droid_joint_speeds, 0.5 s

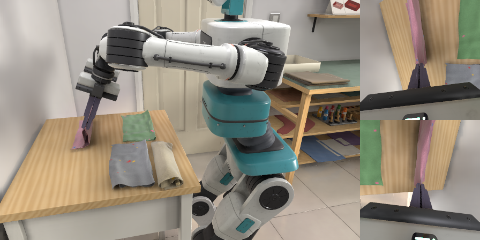R joints 84 47 -83 100 -110 76 -44, 576 -213 886, 40 6 -92, 91 13 40, 2. L joints 100 11 -104 89 77 -77 0, 544 11 886, 39 6 -92, -91 -14 -39, 2. Torso joints 304. Base. Camera 292 841 1270, -7 -91 -41, -100 8 0

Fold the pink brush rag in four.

[-0.25, 0.36, -0.09, 0.62, -0.59, -0.27, 0.44, 1.00, -0.05, -0.06, -0.20, 0.51, -0.52, -0.07, 0.70, 1.00, 0.000, 0.000, 0.000, 0.000]
